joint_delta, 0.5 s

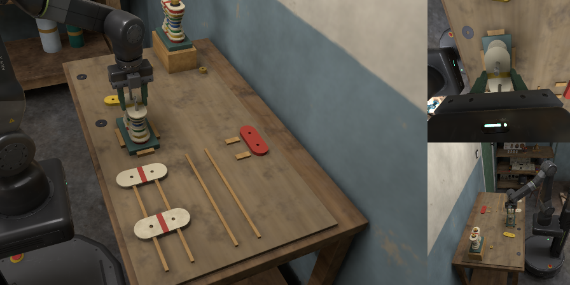R joints -26 15 106 0 60 113, 400 94 132, 0 0 -100, 100 5 0, 51. Torso joints 372. Camera 250 -843 823, 29 69 -67, 93 -36 4

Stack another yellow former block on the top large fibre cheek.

R495490489500521491514
